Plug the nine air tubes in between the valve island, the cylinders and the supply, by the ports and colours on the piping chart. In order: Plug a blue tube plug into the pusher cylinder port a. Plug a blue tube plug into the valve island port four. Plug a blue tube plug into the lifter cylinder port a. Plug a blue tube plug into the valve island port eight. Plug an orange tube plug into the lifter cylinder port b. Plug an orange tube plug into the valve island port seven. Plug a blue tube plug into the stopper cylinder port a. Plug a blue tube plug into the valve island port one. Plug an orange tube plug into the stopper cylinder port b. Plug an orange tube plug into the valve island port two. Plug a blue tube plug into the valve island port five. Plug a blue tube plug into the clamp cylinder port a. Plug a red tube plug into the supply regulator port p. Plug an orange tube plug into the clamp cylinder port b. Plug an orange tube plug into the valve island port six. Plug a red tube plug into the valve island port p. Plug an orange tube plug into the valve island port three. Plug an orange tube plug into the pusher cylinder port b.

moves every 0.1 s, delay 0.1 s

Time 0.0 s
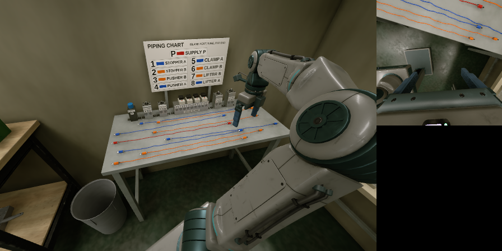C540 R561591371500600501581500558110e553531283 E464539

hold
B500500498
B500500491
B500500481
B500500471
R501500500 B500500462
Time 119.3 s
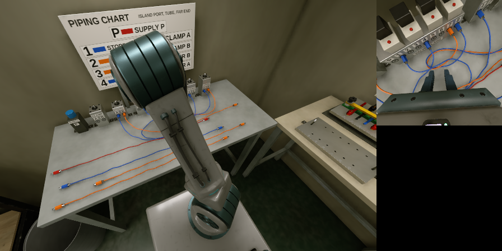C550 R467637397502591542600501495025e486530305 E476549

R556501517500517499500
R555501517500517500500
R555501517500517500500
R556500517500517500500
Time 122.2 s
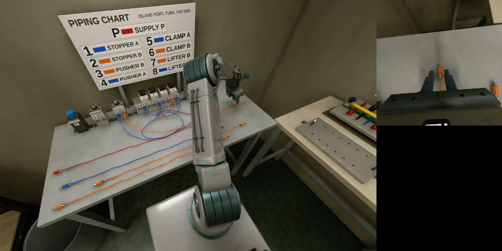C550 R578649431538591518541500409025e513558354 E476549

R501522500500498500500
R501515500
R500510500
R499507500
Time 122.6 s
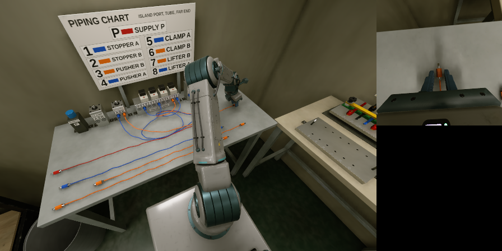C550 R579656431538591518543500410025e513561356 E476549

hold
hold
R500500500500500500475
hold
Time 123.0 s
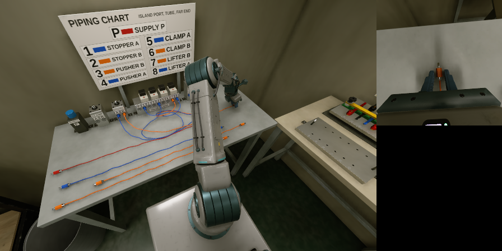C550 R579658431538591518543500410025e513562356 E476549

hold
hold
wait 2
R497488499
R493474497500499500500
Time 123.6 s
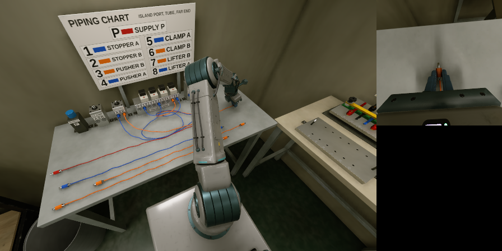C550 R578657431538591518543500410013e513562356 E476549

R484462493500496500500
R475460490499493500500e484472476
R464467488499488500500
R456478485500484500500
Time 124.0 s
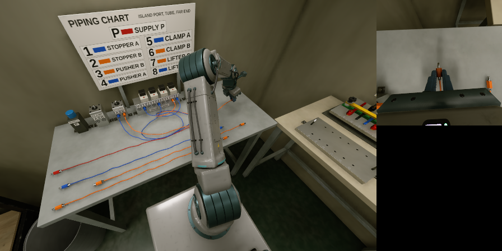C550 R570643428537591521550500413013e509553349 E476549

R451489483500482500500
R449496483500481500500
R448500484499480500500
R449500484499481500500
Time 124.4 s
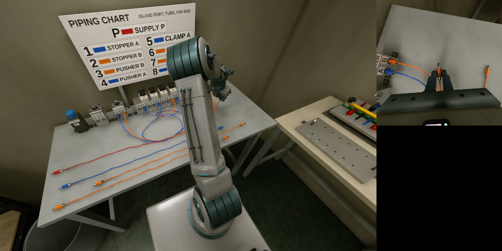C550 R550639421530590530571500429013e503541336 E476549

R450500484500481500500
R449500484500481501500
R449500484500481501500
R449499484499481500500
